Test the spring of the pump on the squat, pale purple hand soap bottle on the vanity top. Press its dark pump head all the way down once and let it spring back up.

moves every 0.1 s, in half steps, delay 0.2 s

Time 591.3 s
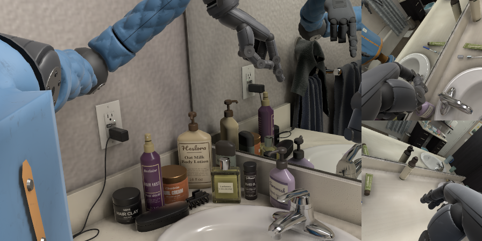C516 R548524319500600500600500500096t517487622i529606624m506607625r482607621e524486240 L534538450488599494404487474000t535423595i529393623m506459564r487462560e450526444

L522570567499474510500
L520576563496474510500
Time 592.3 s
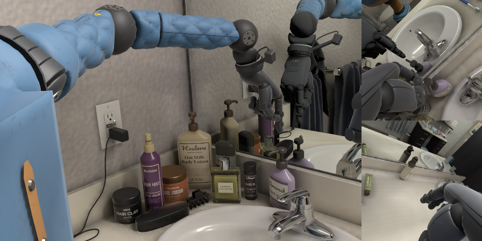C516 R548524319500600500600500500096t517487622i529606624m506607625r482607621e524486240 L544574480476595481426469440000t535423595i529393623m506459564r487462560e466508442

L498496496500500500500
hold
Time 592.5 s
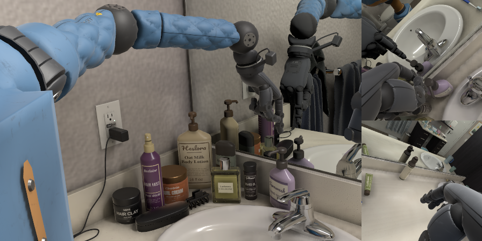C516 R548524319500600500600500500096t517487622i529606624m506607625r482607621e524486240 L544574480476595481426469440000t535423595i529393623m506459564r487462560e467508442

L497500497
L496518496
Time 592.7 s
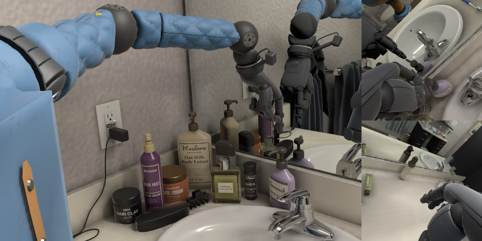C516 R548523319500600500600500500096t517487622i529606624m506607625r482607621e524486240 L544574480476595481426469440000t535423595i529393623m506459564r487462560e467508442

L497534494
L497538494
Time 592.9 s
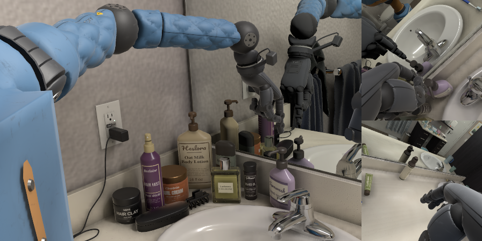C516 R548524319500600500600500500096t517487622i529606624m506607625r482607621e524486240 L544574480476595481426469440000t535423595i529393623m506459564r487462560e467508442

L497534494
L493530493
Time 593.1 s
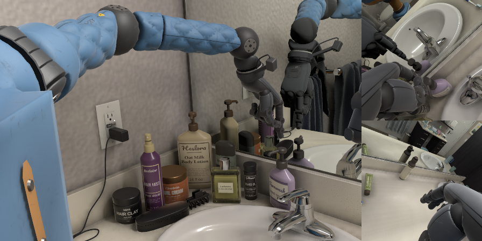C516 R548524319500600500600500500096t517487622i529606624m506607625r482607621e524486240 L544578480476595481426469440000t535423595i529393623m506459564r487462560e468508442

L490526490
L487522490i500497498
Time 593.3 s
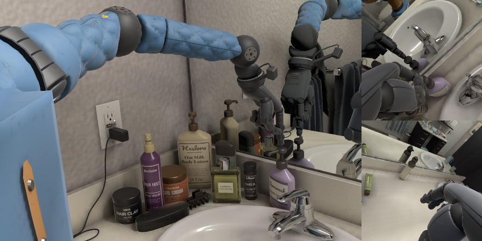C516 R548524319500600500600500500096t517487622i529606624m506607625r482607621e524486240 L544583479476595481426469440000t535423595i529393623m506459564r487462560e469509442

L484524488i500497498
L483528486i500497498e503500500
